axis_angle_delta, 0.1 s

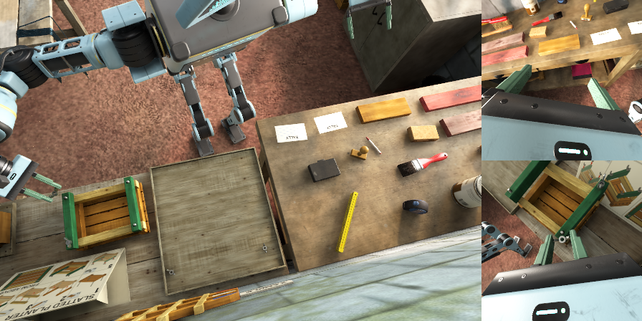R 339 -637 146, 48 42 -77, 65 -76 -1, 32. L 255 520 183, 81 -11 -58, -39 -84 -39, 110. Base. Camera 730 -250 964, -28 17 -94, 44 90 3

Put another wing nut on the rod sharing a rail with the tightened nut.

right position: 0.8 0.8 -0.3; rotation: -0.83 -0.56 0.01 0.5; gripper: 0.0
left position: 0.0 0.0 0.0
base: 0.0 0.0 0.0
